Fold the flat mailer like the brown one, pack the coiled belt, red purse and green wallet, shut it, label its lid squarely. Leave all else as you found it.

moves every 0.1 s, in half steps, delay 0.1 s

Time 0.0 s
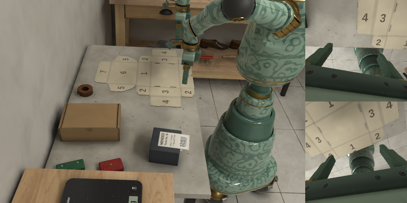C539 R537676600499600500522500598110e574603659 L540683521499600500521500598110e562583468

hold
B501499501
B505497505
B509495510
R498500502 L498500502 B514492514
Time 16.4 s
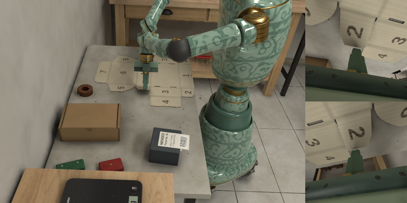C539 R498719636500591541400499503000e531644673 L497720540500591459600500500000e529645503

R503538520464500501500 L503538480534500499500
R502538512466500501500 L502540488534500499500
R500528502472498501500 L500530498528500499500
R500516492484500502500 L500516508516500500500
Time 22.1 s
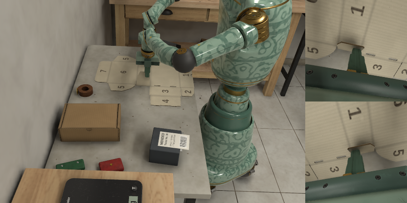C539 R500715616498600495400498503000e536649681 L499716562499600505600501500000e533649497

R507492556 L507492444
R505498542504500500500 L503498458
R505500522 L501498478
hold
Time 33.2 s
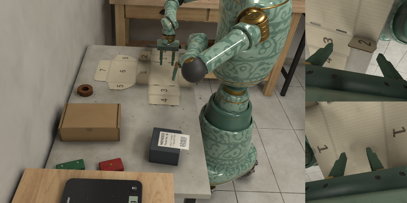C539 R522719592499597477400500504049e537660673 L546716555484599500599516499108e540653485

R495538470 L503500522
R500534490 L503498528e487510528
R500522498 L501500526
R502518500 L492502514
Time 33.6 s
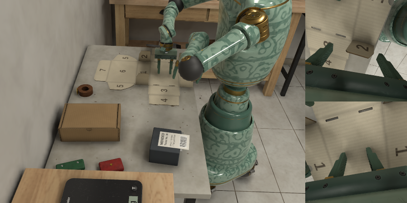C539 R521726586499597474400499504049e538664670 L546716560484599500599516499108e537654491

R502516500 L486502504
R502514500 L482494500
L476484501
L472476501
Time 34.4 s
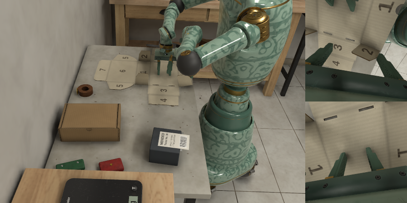C539 R521727586498597474400499504049e538665670 L536709562485599500599515499109e535647490

L436490502
L438502502
L442510499
L450518499
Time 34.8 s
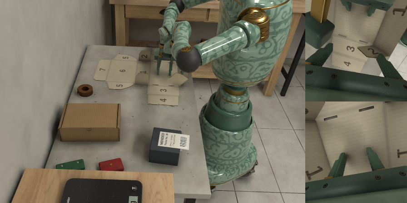C539 R520727586498596474400499503050e538665670 L523706562485599500599515499108e535645490

L460522499
L476524501
R504510500 L488526498
R504482500 L498522498
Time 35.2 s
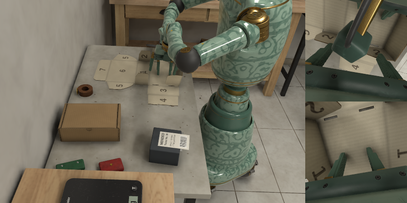C539 R520727586498596474400499503050e538665670 L516709562485599500599515499106e535647491

R506448500502500500504
R510414500500500500500
R524402499
R548416499
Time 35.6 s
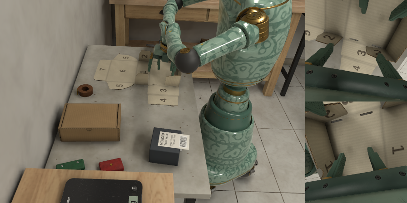C539 R522714586498597474400499504054e535656672 L515709562485599500599515499106e535647491

R570442496
R572490496
R560536496
R530566499
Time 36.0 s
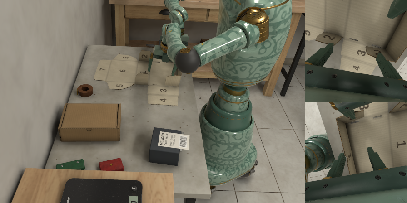C539 R536706585498596474400499504054e534654672 L515709562485599500599515499106e535647491

R500578500
R484572500
R480556501
R482540500
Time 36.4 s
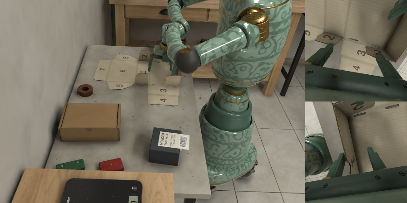C539 R536722585499597474400500503054e538664671 L515709562485599500599515499106e535647491

R488528500
R494520500
R500518498
R502518500
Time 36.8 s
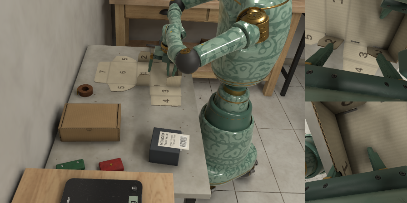C539 R534727585498596474400499503054e539666671 L516710562484599500599516499107e535647491

R502518500e508516498
hold
hold
L504494496500496496488
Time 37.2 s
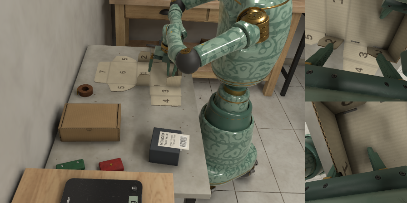C539 R534727585496596474400497503054e540667671 L516710562484599500599516499106e535647491

L496478492500494486467
L446472491499496472500
L400478493501498460500
L398494499501498458500
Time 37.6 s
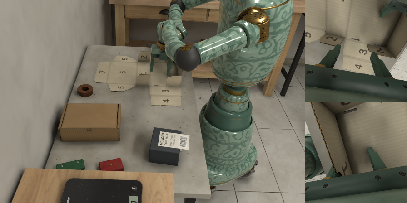C539 R534727585496596474400497503055e540667672 L508705560501600499600499502073e532643495

L414504500501500460500
L438520502501500460500
L470548501501500460500
L496556500501500468500
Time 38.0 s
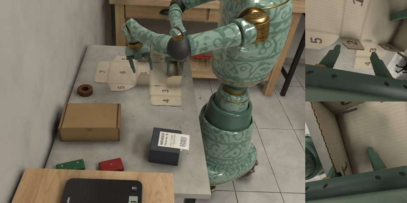C539 R534727585496596474400497503055e540667671 L492708560532595501595468503073e526645515

L512538500
L518514500
L520496499
L520484497498500502500
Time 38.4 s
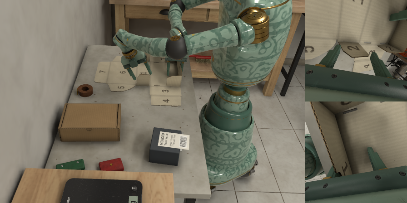C539 R534727585496596474400497504055e540667671 L495714560542591501591458502074e527648515

L526478499498500506500
L538476499500500512500
L550476499500502514500
L558484501500500514500
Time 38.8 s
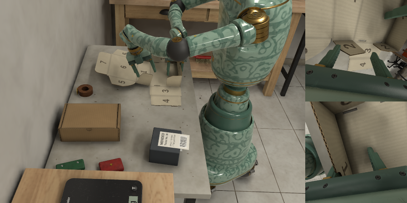C539 R534727585496596474400497504055e540667672 L501709560534594501594466503075e528644504

L562494500500500516500
L560506498500500518500e519510458
L556514499500500518500e519516466
L550520501500500518500
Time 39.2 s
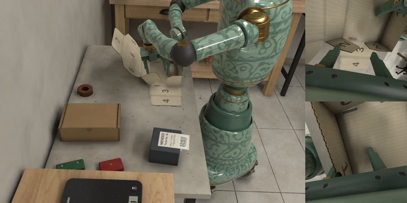C539 R534727585496596474400497503055e540667672 L513707560518598501598482503074e533645494

L542524499498500516500
L530524499498500512500
L520524499500500510500
L510524500500500508500
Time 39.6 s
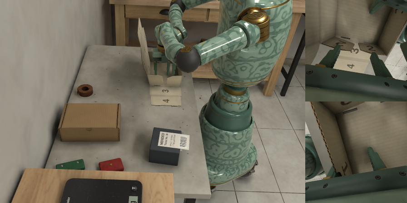C539 R534727585496596474400497503055e540667672 L521710560504600500600496503073e535647491

L502528498500500504500
R502512498502498494500 L498528498500500502494
R506500496502494494500
R510474496500494494500
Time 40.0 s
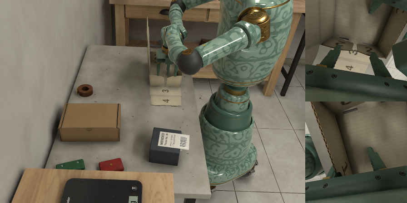C539 R534727585496597475400497503055e540666671 L522712560499600501600501503065e536648490

R512440496
R506414510504498496500
R503404534514498498500
R498416564520508498492 L496522498
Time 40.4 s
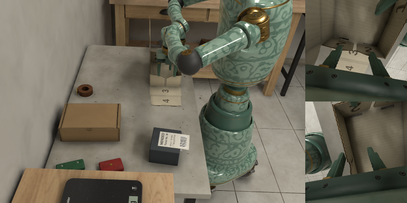C539 R536713587499597477400499500054e534654672 L523712560499600501600501503065e536648490

R488450598520524497500
R479476623520540495476
R477488631518554494500
R479496629516562494484
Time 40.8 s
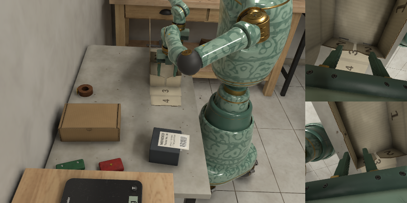C539 R534702609497600491403499523022e538640689 L523712560499600501600501503065e536648490

R481504621514566496500e556480579
R481512607512566498495
R482522594512568500500
R484532580512568502500
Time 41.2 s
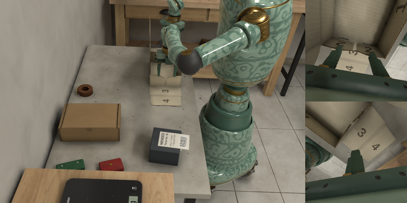C539 R530703632498600499421498561000e548638701 L523712560499600501600501503065e536648490

R484536574510568504500
R484536570510566504500
R484538570510566504500
R486534564508560504500
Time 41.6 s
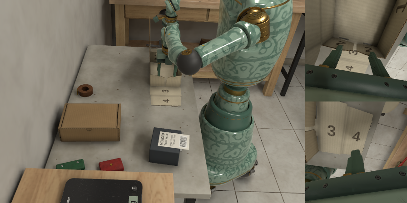C539 R527711651498600509468490594000e557639710 L523712560499600501600501503065e536648490

R489526552506548504500
R493518532506532502500
R494510514
R496502502500502500500
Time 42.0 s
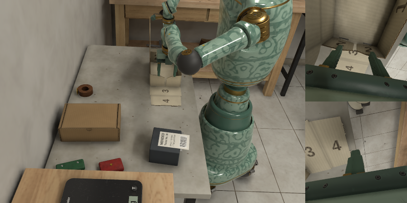C539 R525716661499599514500486599000e560639712 L523712560499600501600501503065e536648490

hold
hold
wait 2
R496502498
hold
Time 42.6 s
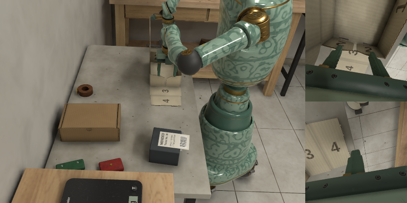C539 R525717661499599514500486599000e560639712 L523712560499600501600501503065e536648490

R496500498
hold
hold
R498520498
R498538496
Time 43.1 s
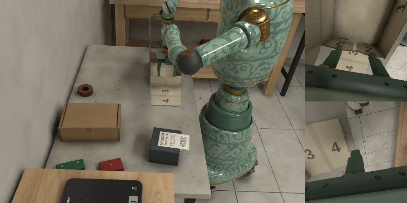C539 R525718660499599514500486599000e560640711 L523712560499600501600501503065e536648490

R498544496
R498542496
R498532494
R498518492
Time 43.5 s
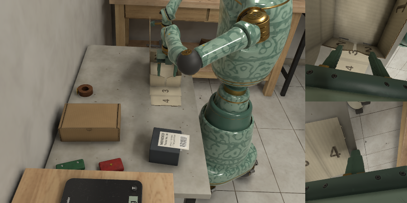C539 R525727659499599514500486599000e559645709 L523712560499600501600501503065e536648490

R498508488
R498504484
R498500488
R498496492
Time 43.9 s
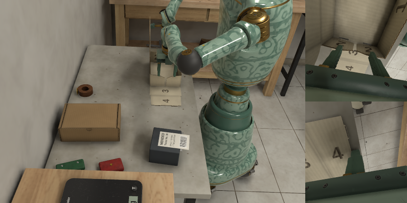C539 R525728658499599515500485599000e557646708 L523712561499600500600501503065e536648490

R498490494
R498484494
R498478492492500500500
R498472488482500498500
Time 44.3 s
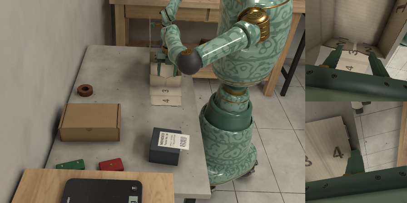C539 R525724657499599513500487599000e558644709 L523712561499600500600501503065e536648490

R497468480468500499500
R497466472456500499500
R499468462448500499500
R499472452444500501515
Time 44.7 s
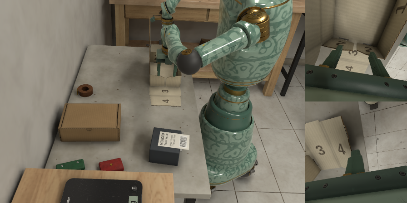C539 R525717653500599484500516599000e567641716 L522712561499600500600501503065e536648490

R499478444444500501500
R497484444450500499535
R497486446464500499500 L500522498
R497482446478500501517
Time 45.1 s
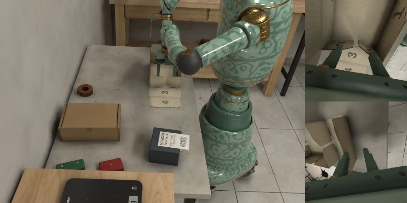C539 R525713642500587451500549587035e573643718 L522712560499600500600501502065e536648490

R499478446
R499480446498500500503
R499486440
R498492434504500500497e449504471
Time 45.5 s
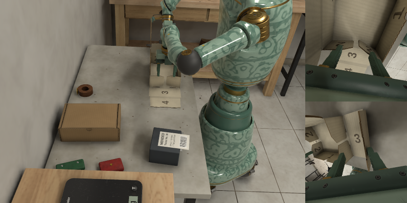C539 R525709630499585448499552585055e567644715 L522712560499600501600501502065e536648490

R498500432510500500500
R498506434516500500496
R499512446524502501500
R495520458530504507500
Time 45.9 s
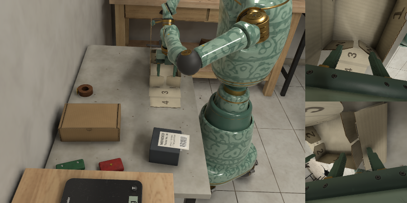C539 R525710616498591459500541591051e552645704 L522712560500600501600500502065e535648490

R489526476528506517500
R484528492525508525491
R482530502523508531500
R482528506521508531491
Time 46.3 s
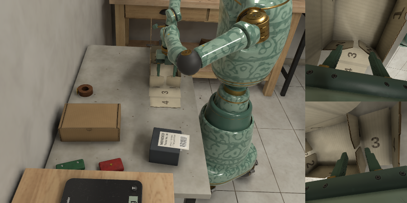C539 R522716613480596479499521598042e544647694 L522712560500600501600500502065e535648490

R482526510519506532500
R482524510519504530489
R484518510521504529500
R484512510523502527492
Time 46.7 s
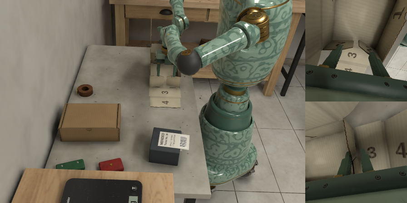C539 R518721616457590494500506600022e542652688 L522712560500600501600500502065e535648490

R486508510515502524500
R490506508504502518500
R494508508500500510500
R496510506500500504494
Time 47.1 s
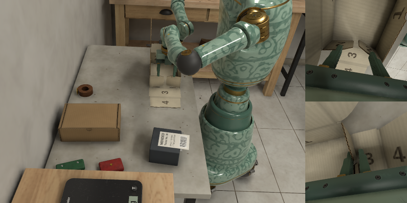C539 R516722618445584500500500600014e542656687 L522712560500600501600500502065e535648490

R498510502
hold
R500510502
R500512502
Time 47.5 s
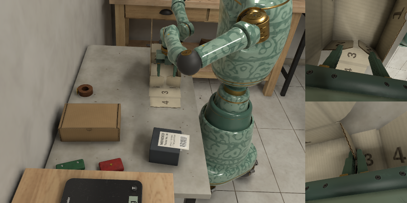C539 R516723618444583500500500600007e542657687 L522712560500600501600500502065e535648490

R498518502e498500496
R498524502
R498524502
R500522502
